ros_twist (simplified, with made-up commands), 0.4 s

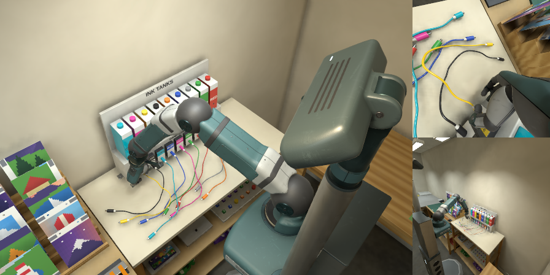R 632 101 69, 22 -56 -80, 11 83 -54, 14, tips 18 27 106, 17 67 108, 7 44 74. Base. Camera -110 531 1197, 46 -50 -74, -73 -68 1

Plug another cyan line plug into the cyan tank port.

twist: {linear: {x: -0.076, y: 0.061, z: 0.036}, angular: {x: 0.21, y: -0.11, z: -0.52}}
gripper: {position: 0.014}
thumb: {thumb_x: 0.000, thumb_y: 0.000, thumb_z: 0.000}
index: {index_x: 0.000, index_y: 0.000, index_z: 0.000}
middle: {middle_x: 0.000, middle_y: 0.000, middle_z: 0.000}
cmd_vel: {linear: {x: 0.000, y: 0.000}, angular: {z: 0.000}}
